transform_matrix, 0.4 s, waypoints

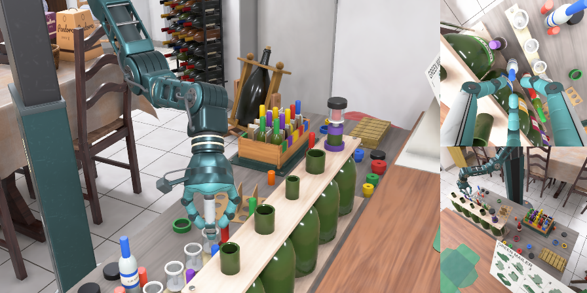R 89 -588 195, 0 0 -100, 46 89 0, 30, tips 0 -23 152, 20 12 152, -20 12 152. Base. Camera -242 -1294 751, 41 80 -44, 88 -47 -4
matrix: -0.886 0.463 -0.004 0.089 0.463 0.886 0.003 -0.588 0.005 0.001 -1.000 0.195; gripper: 0.030; thumb: 0.000 -0.023 0.152; index: 0.020 0.012 0.152; middle: -0.020 0.012 0.152
base: 0.000 0.000 0.000

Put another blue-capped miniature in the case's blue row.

matrix: -0.886 0.463 -0.004 0.090 0.463 0.886 0.002 -0.589 0.004 0.000 -1.000 0.169; gripper: 0.029; middle: -0.020 0.011 0.152
